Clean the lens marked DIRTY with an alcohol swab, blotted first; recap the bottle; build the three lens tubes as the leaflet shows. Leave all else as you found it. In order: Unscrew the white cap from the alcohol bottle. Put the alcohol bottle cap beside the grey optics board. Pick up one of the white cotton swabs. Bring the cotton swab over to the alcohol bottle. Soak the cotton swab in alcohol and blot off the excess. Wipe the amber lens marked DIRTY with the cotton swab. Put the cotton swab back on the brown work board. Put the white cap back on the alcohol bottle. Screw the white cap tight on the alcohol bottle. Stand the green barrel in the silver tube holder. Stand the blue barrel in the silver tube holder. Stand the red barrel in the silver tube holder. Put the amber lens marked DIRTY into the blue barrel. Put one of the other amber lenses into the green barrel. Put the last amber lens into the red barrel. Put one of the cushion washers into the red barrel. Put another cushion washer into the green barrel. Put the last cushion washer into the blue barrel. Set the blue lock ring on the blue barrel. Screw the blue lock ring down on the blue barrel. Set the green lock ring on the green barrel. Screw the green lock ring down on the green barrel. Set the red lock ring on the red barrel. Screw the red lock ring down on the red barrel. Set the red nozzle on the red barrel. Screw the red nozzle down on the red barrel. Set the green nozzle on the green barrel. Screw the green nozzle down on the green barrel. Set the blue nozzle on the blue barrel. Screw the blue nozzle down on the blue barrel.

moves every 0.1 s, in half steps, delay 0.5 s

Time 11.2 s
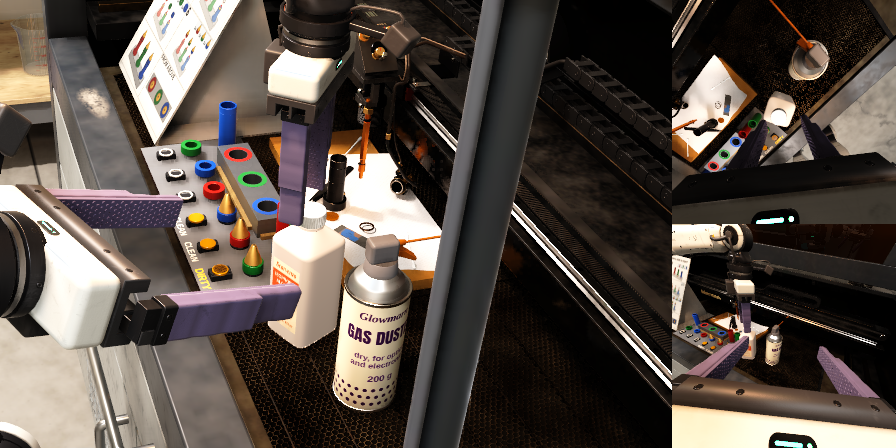C535 R487610394568537564569500427128e382611314 L500640459499600500471499404062e452586515

hold
hold
hold
R498500505502498499500
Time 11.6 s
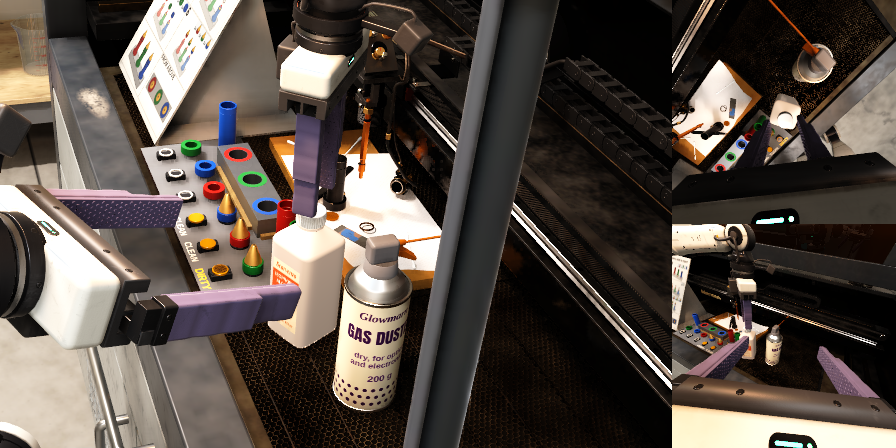C535 R487610394568537564569500427128e382611314 L503640461499600500468500405048e452586514

R496498515504494498500
R493494528507490496500e510506502
R492488542513486494500e512504503
R487482555515482490500e514510502
R485478565521480488500e517514503
